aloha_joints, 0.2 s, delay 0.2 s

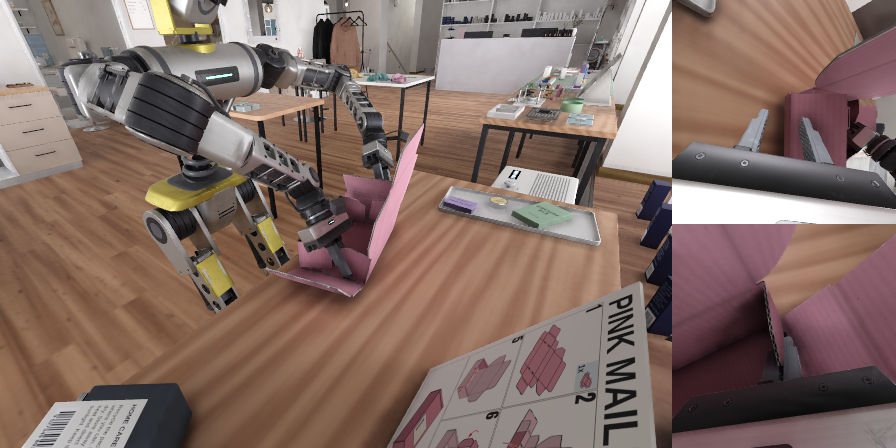R joints 90 14 -128 103 -137 66 -63, 473 -69 802, 56 -9 -82, -11 -99 3, 2. L joints 43 76 -69 117 -105 27 -137, 432 225 861, 49 -52 -70, -9 -82 56, 44. Torso joints 406. Base. Camera 726 -516 1231, -45 72 -52, 86 51 -3
[0.753, 1.320, -1.212, 2.047, -1.839, 0.479, -2.394, 0.40, 1.579, 0.245, -2.236, 1.790, -2.390, 1.145, -1.093, 0.02, 0.406, 0.000, 0.000, 0.000]

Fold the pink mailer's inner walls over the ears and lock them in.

[0.908, 1.014, -1.201, 1.907, -1.999, 0.817, -2.252, 0.40, 1.560, 0.248, -2.243, 1.791, -2.447, 1.127, -1.058, 0.05, 0.405, 0.000, 0.000, 0.000]
